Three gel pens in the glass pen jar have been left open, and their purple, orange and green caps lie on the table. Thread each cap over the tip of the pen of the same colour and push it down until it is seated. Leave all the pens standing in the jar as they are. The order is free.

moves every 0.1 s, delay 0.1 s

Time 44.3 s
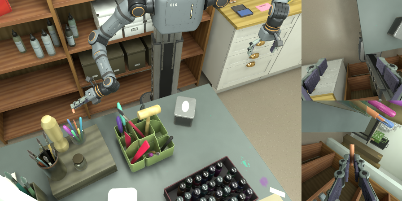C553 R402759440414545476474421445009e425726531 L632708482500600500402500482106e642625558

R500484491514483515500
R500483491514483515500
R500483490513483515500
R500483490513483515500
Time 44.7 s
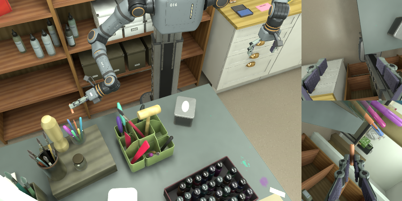C553 R402755437413535466498428431009e424724533 L632708482500600500402500482106e642625558

R501483489513484515500
R501482489514484516500
R502482488514484516500
R503483488514484516500
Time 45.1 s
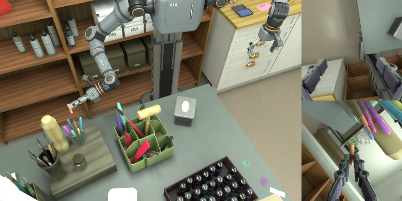C553 R402750433415527456521440423009e420720533 L632708482500600500402500482106e642625558

R504483488513484516500
R505484487513484516500
R506484487513484516500
R507485486514484516500
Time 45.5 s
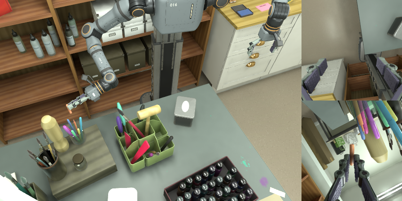C553 R403745429419520445544457421009e417714533 L632708482500600500402500482106e642625558

R508487486514484516500
R509489486514485516500
R510492486513485516500
R510497487512486514500
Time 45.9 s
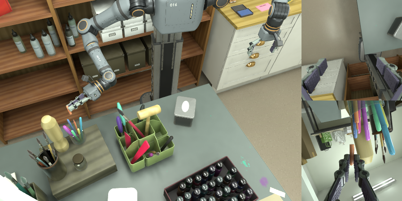C553 R405741424426516434562478425009e413708532 L632708482500600500402500482106e642625558

R508502489510488512500
R506509493507491508500
R503513497504495505500
R502511499
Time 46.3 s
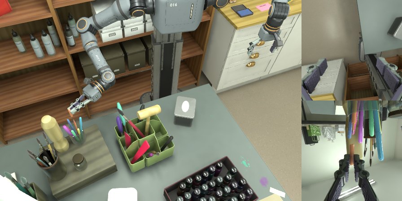C553 R408742421433514427573494431009e414709533 L632708482500600500402500482106e642625558

R501507501
hold
hold
hold
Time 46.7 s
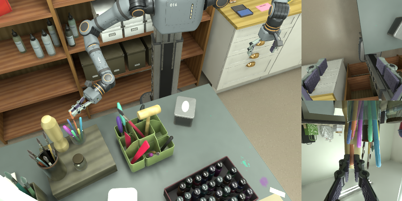C553 R408745420433514427574496432009e416713534 L632708482500600500402500482106e642625558

R500502502
R500505502
R500507500500498500500
R500508498501497500500
R500507498501496500500
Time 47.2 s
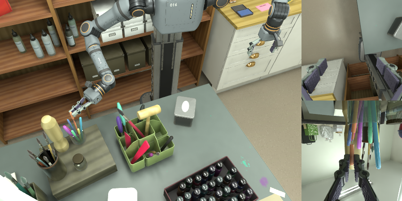C553 R408746420434514426574496433009e417715535 L632708482500600500402500482106e642625558

R500507498502496500500
R500504497508497501500
R501501496513498502500
R501500499507498501500
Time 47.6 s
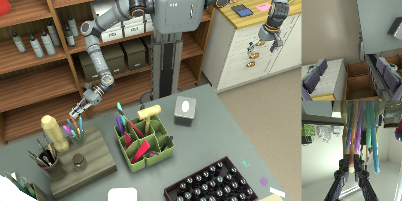C553 R408749419437517424576499436009e416713534 L632708482500600500402500482106e642625558

R500501502495499499500
R499503505486500497500
R499504506482500497500
R500504505486500497500
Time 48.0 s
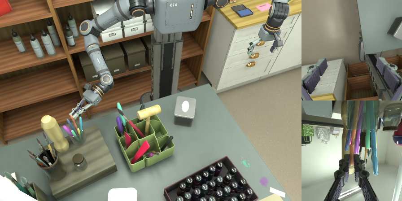C553 R408749419437515423577496436009e417716536 L632708482500600500402500482106e642625558

hold
hold
hold
hold
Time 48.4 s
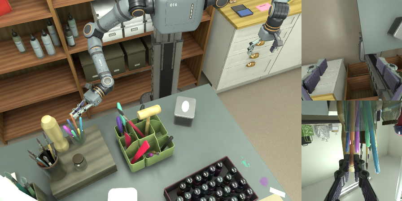C553 R408750420438509422577489437009e419719538 L632708482500600500402500482106e642625558

hold
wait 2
R500500499501500501500
R500501497503500501500
R501503495504500501500
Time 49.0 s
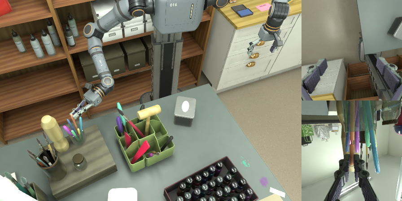C553 R408750420438509422577489437009e420720537 L632708482500600500402500482106e642625558

R501504495504500501500
R500506496504500500500
R499506497504500499500
R498508498
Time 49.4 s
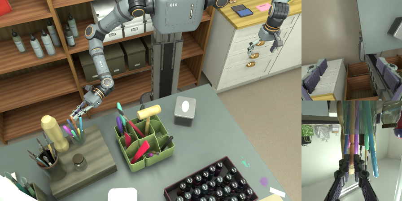C553 R408752418437511423577493437009e422722537 L632708482500600500402500482106e642625558

R497510499503500498500
R496513500503500498500
R495515500504500498500
hold
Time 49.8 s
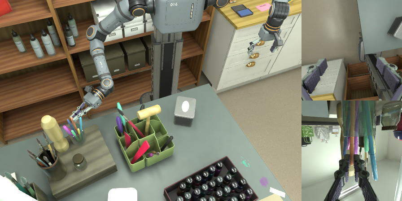C553 R408753417438513423577493436009e423723536 L633708482500600500402500482106e642625558

hold
hold
R498503500
R500499502500500499500
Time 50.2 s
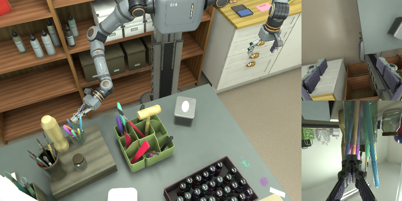C553 R406757417438516424577494436000e423724536 L632708481500600500402500482106e642625558

hold
hold
hold
R500499500
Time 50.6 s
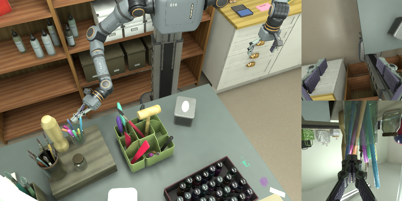C553 R407756417438517424577494436000e423723536 L632708482500600500402500482106e642625558

hold
hold
hold
R500495502e501498500 L501496502e499496499
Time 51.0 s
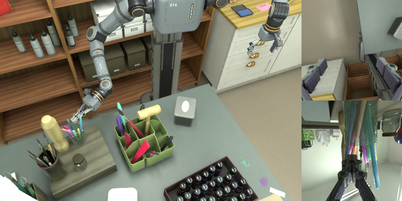C553 R406757417438517424577494436000e423723536 L632708481500600500402500482106e642625558

R500489501e501491500 L500489502e499489499
R500479501e500481499 L500479501e498480499
R500470501e497472499 L500470501e497472499
R500465502e496467498 L500466501e496468500
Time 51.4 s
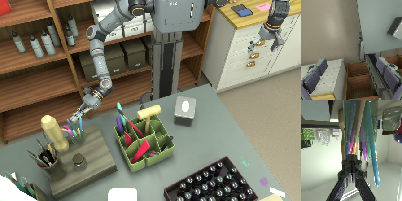C553 R407753417438517424577494436000e422719536 L632704482500600500402500482106e642621559

R500466502e498468499 L500467502e497469499
R500468501e500471499 L501469502e499470499
R500472501e503475500 L501473502e501472498
R500478501e507481501 L501480501e503476497
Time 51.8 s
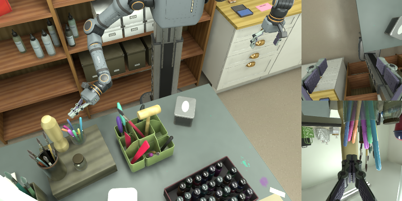C553 R406743417438517424577494436000e422709536 L632694482500600500402500482106e641612559

hold
hold
R500498501
hold
